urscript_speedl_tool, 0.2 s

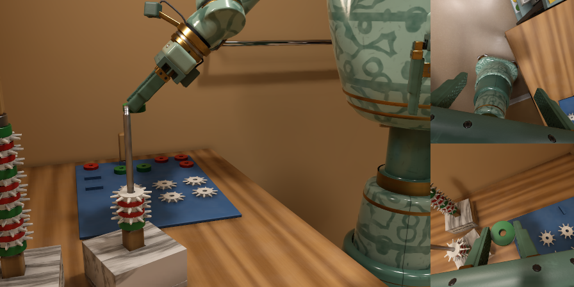R -136 138 733, -70 71 -11, -17 0 99, 37. L 326 111 557, 0 100 0, -95 0 30, 110. Base. Camera 393, 0 28 96, 100 -1 0

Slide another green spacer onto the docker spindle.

speedl(in_tool([0.105, -0.201, -0.090, 0.33, 0.00, -0.32]), a=5) # right
rq_move(254) # right
speedl(in_tool([0.000, 0.000, 0.000, 0.00, 0.00, 0.00]), a=5) # left
rq_move(0) # left
set_base([0.000, 0.000, 0.00])
